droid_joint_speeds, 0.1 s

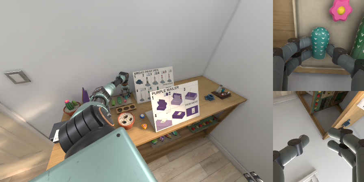R joints -4 3 127 22 -70 -75, 538 -167 119, 76 33 -57, -3 88 47, 29, tips 0 -24 146, 12 23 146, -12 22 146. L joints 20 59 52 54 -88 -46, 409 705 21, 0 0 -100, -97 24 0, 21, tips 0 20 146, 12 -19 147, -12 -17 147. Torso joints 726. Base. Head 55 39. Camera 102 72 649, 44 64 -63, 82 -57 0

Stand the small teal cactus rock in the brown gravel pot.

[0.00, 0.00, 0.00, 0.00, 0.00, 0.00, 0.77, 0.000, 0.000, 0.000, 0.000, 0.000, 0.000, 0.000, 0.000, 0.000, 0.00, 0.00, 0.00, 0.00, 0.00, 0.00, 0.98, 0.000, -0.064, -0.043, 0.000, 0.051, -0.029, 0.000, 0.046, -0.028, 0.000, 0.000, 0.000, 0.00, 0.00, 0.00]
